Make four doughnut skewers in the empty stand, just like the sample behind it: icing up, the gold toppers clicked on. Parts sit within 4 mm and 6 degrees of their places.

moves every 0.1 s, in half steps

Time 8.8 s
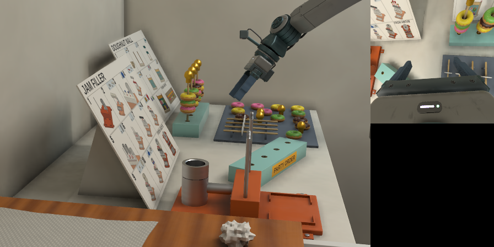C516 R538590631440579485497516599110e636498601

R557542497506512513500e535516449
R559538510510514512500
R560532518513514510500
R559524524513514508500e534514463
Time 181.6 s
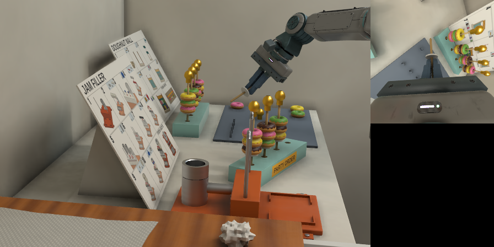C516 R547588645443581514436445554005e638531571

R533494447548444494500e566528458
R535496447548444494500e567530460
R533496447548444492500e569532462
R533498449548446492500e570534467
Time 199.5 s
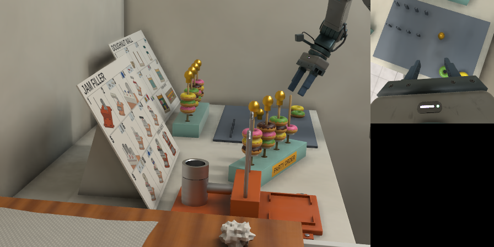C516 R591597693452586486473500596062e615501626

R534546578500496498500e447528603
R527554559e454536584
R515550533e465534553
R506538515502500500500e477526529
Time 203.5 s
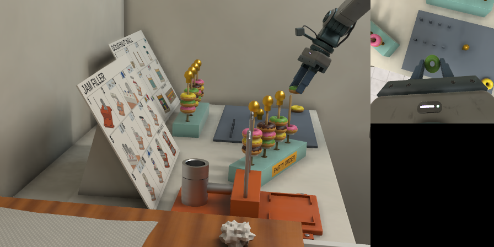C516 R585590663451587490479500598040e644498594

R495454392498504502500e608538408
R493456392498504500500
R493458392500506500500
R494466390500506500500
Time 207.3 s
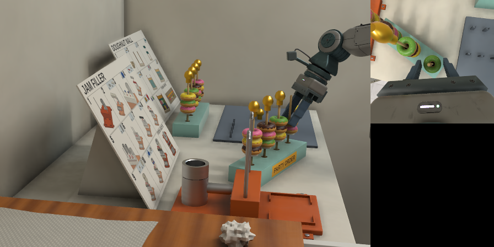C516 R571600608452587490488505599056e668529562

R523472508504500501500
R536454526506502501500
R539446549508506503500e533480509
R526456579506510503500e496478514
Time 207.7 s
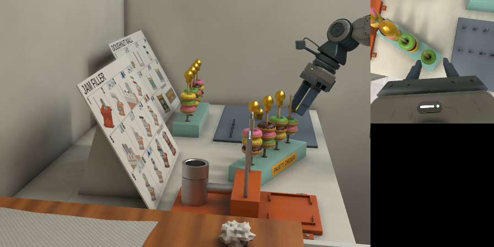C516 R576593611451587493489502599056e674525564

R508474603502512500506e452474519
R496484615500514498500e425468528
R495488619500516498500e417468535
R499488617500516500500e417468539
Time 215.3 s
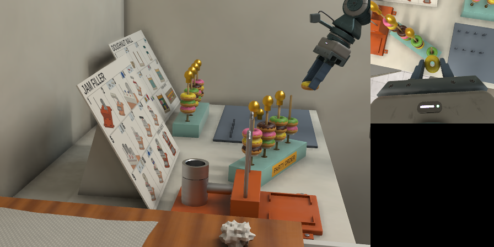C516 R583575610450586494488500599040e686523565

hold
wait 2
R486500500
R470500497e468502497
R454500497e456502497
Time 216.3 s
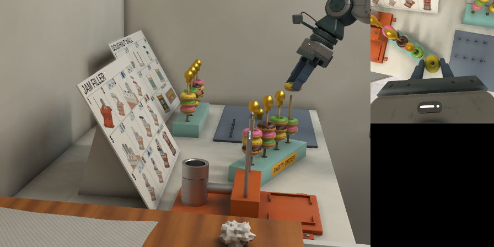C516 R572576608450587494488500599040e674523565

R494534497498500500500
R498548498496500499500
R500556500494500499500e485516494
R500556500
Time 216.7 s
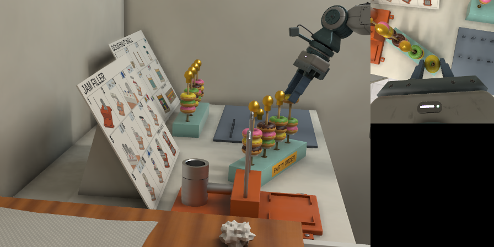C516 R570584608451587492488502599040e672525564

R500548500496500499500
R500536498
R502524500
R502514500
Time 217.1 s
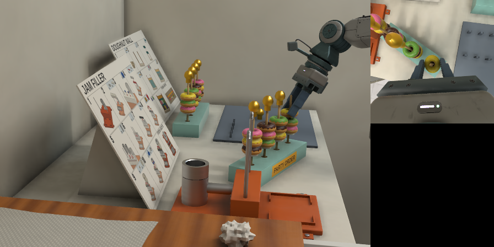C516 R570594608451587490488504599040e669527563

R500506500500500500516
hold
hold
hold
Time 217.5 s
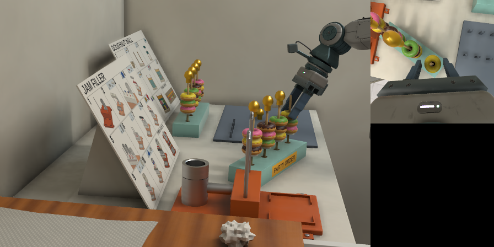C516 R571595608451587490488504599056e669528563

hold
hold
R512486502
R523470508502500500500
R541450521506500499500e540482504
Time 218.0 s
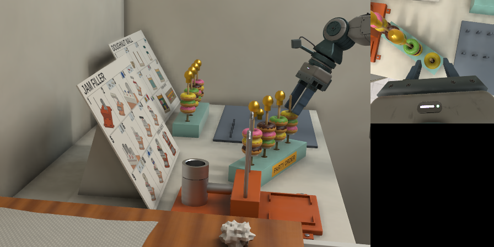C516 R573592608451587491488504599056e672526563

R550438541507500495500e539474508
R550438567506500491500
R542448590504500486487
R525466607503500482500
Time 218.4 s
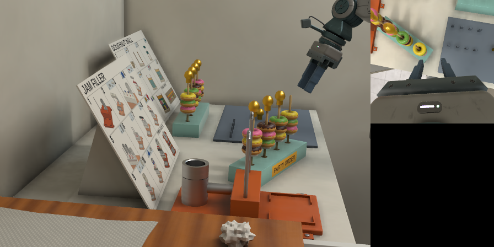C516 R583579623457590494487500599043e675518568

R512484615503498480500
R495504619504498478500e390454555
R482520615503500480500e379468559
R470532609503500480500e376478567
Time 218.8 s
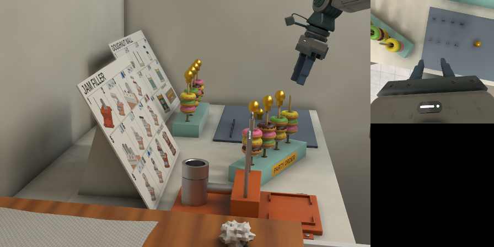C516 R581581647470595495487501599043e654508579

R467538606503498480500e377490571
R465540606503498482500e379506572
R463542603503500482500
R463542603505500483500
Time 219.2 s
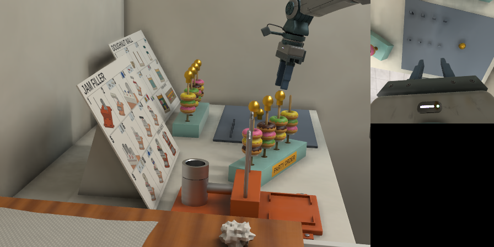C516 R575588666482598497485501599043e629508595

R465542604505500483500
R465542602503498482500e402546577
R466546598503498484500e408554578
R471554582502500486500e426556567
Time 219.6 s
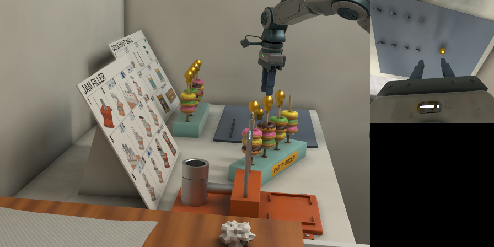C516 R566598689496600499484501599043e608517611

R478560563502500490500
R488554537503500494500
R494540515
R500520502
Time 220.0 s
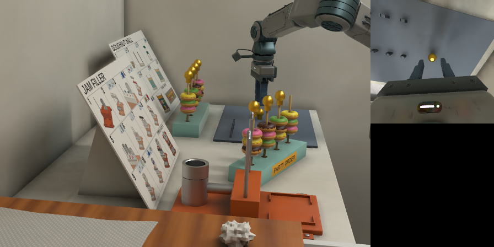C516 R564608696501600500484500599043e599525620

hold
R500500500
hold
hold
R500500500
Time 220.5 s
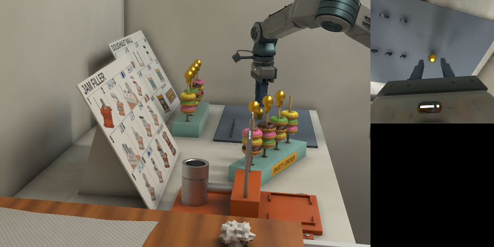C516 R564609696500600500484500599043e599526619

hold
hold
R502514500
R502528500
R504538503
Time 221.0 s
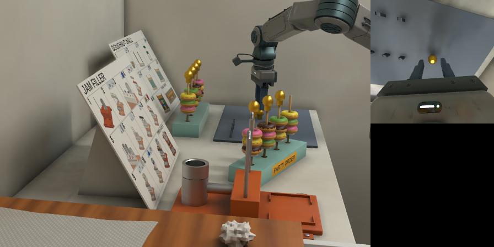C516 R564612696500600500484500599043e599527620

R502538502
R502534500e490520500
R500526500e492518499
R500514498e496508499
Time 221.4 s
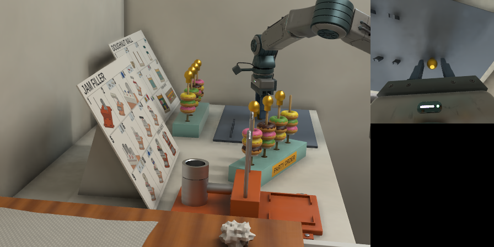C516 R564619696500600500484500599043e597530620

R500506500e498504502
hold
hold
R500500500500500500460
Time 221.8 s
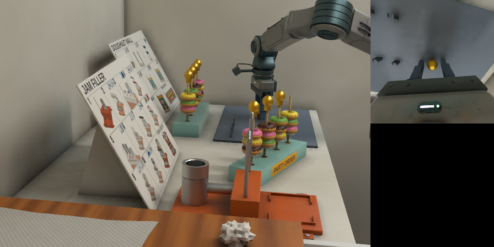C516 R564620696500600500484500599041e596531620

R500500500500500500460
R500500500500500500474
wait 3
R490486498
R481472495
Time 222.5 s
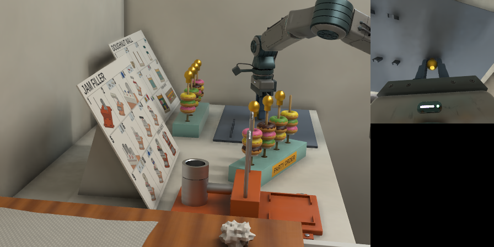C516 R564619696500600500485500599025e597531620

R468450483
R462434470
R474426445e528472462
R496432424e542470442
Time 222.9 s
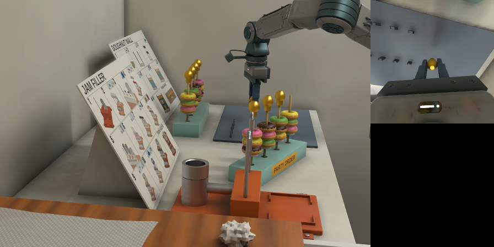C516 R558608692500600500485500599025e600526616

R515440409e554466430
R524448405500502500500e562466429
R527450405e566470430
R527452405e569474434
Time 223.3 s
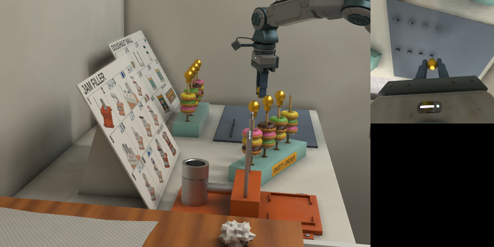C516 R562595670500600501485499599025e613519601

R528452403498502500500e571476438
R528452403e574478441
R527452405e576482445
R527452405e575488449
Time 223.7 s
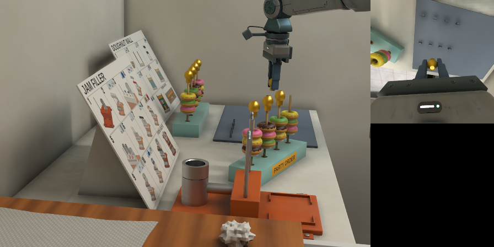C516 R567586653499600500486500599025e629514588

R528454403
R528456401500502498500
R528462399
R528470399
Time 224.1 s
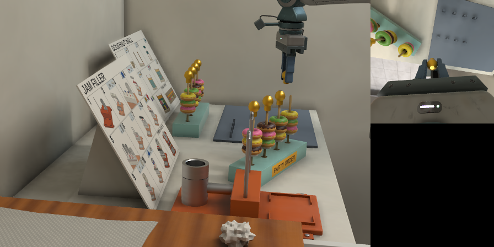C516 R574575630500600500487500599025e645513579

R528480403e567510464
R526488413498502500500e558514469
R519494434e542512478
R511498457
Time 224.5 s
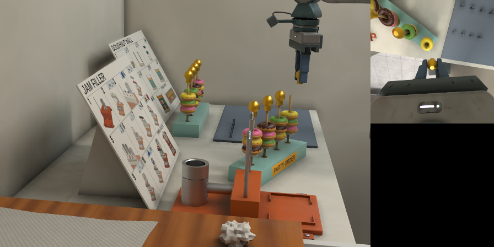C516 R579572613500600500488500599025e657515572

R505500481
hold
R500500500
hold
hold
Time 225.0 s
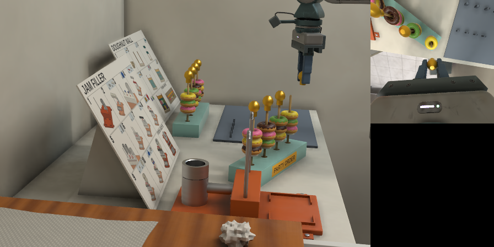C516 R580572609500600500488500599025e659516572

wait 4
R492504501
R484510499
R474516498
R468518497
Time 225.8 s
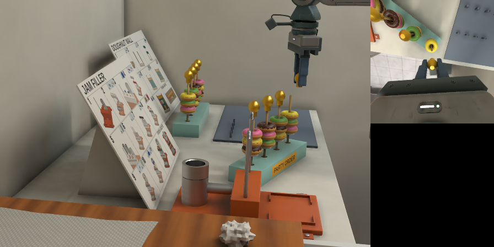C516 R577574609501600500488500599025e656517572

R472516499500500502500
R480514499
R490512498
R496514499
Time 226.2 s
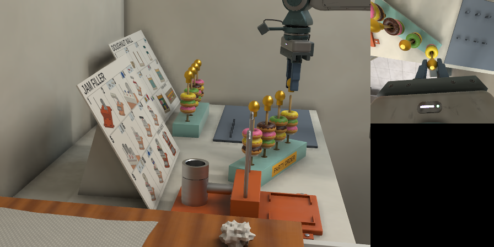C516 R572577608500600500488500599025e652518572

R502512502
R506510501
R506510501
R504512499
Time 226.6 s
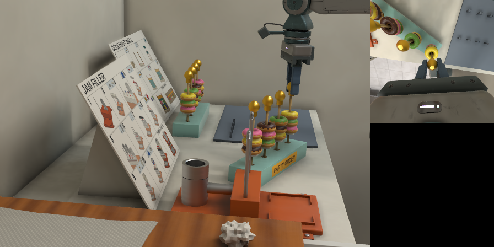C516 R573580608500600500488500599025e652519572

R503512496
R499512492
R499512492
R499514492
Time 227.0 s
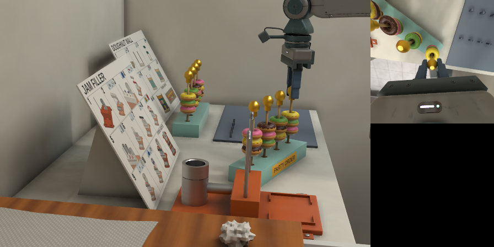C516 R573582607500600500488500599025e653520571

R501518496
R498524498
R498528498e493518491
R500532498e495518491
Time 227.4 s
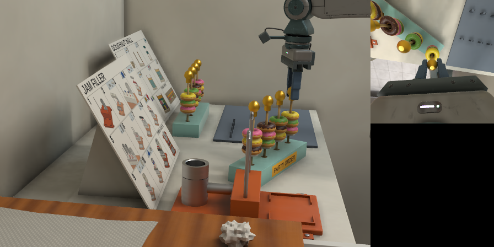C516 R573583607499600500488500599026e653521570

R500530498
hold
hold
hold
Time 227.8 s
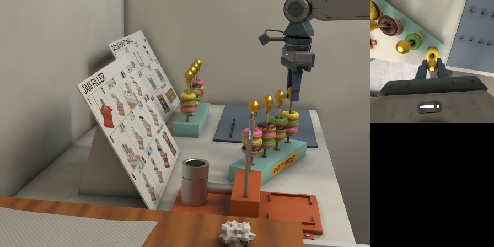C516 R573584607499600500488500599025e652521570

R500504500
R498488500
R498482500
R500480500
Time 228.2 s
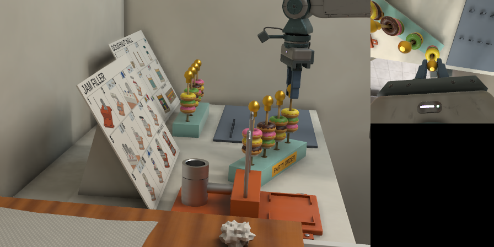C516 R573581607500600500488500599025e652520571

R500488500
R500496500
hold
hold
R500508502502500498509
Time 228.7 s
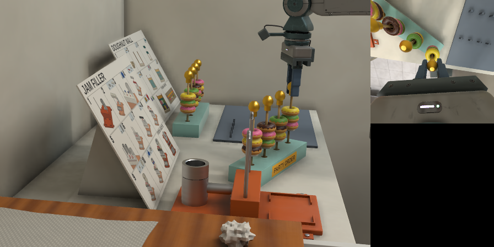C516 R573580607500600500488500599025e653520571

R499514504506500499500
R500516502
R500510500
R500506502
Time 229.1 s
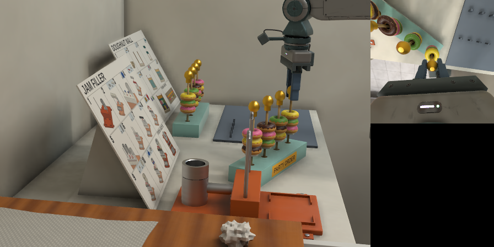C516 R573583607500600502488498599026e652522570

R500504502
hold
R500500500500498500515
hold
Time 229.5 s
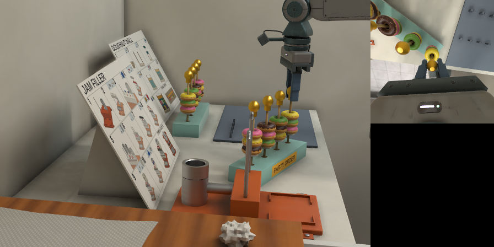C516 R572583607500600502488498599027e652522570

hold
hold
hold
hold
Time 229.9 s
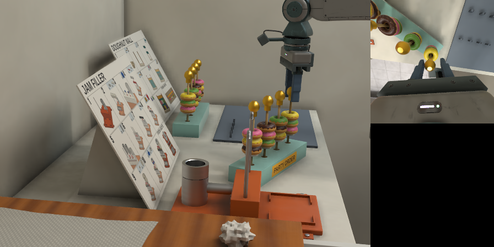C516 R572583607500600502487498599041e652522570

hold
hold
hold
hold
R499496494498500500500
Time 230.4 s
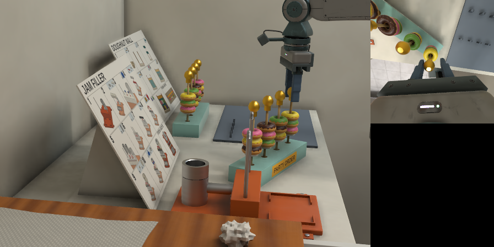C516 R572583607500600502487498599041e652522570

R498490489496500499500
R500490490
R499494496498502502500
R500498498
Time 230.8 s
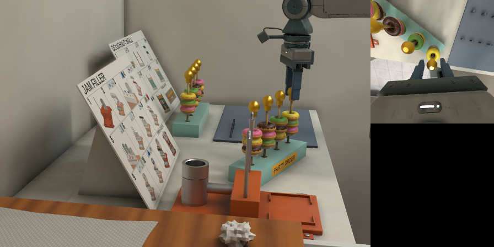C516 R572582605500600500487500599041e653520571

R500500500500500500500
hold
R500500500500500500497
hold
